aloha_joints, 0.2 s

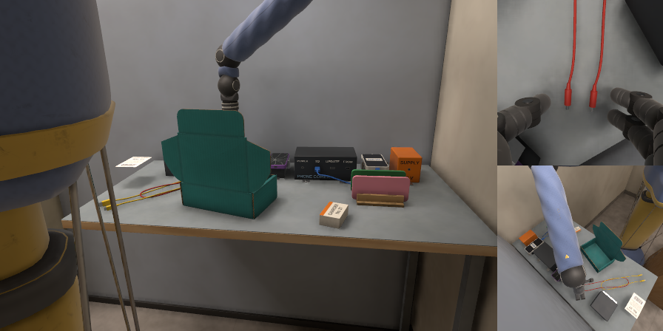R joints 86 68 -115 97 -62 -5 100, 646 -581 50, -1 0 -100, 95 31 -1, 74, tips 0 -49 177, 15 47 178, -15 47 178. Torso joints 844. Base. Camera -478 -249 400, 90 -31 -31, -34 -94 -5
[1.499, 1.188, -2.002, 1.697, -1.085, -0.089, 1.746, 0.49, 0.000, -0.049, 0.177, 0.015, 0.047, 0.178, -0.015, 0.047, 0.178, 0.844, 0.000, 0.000, 0.000]

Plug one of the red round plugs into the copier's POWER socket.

[1.496, 1.205, -2.000, 1.713, -1.090, -0.092, 1.747, 0.49, 0.000, -0.049, 0.177, 0.015, 0.048, 0.178, -0.015, 0.047, 0.178, 0.844, 0.000, 0.000, 0.000]
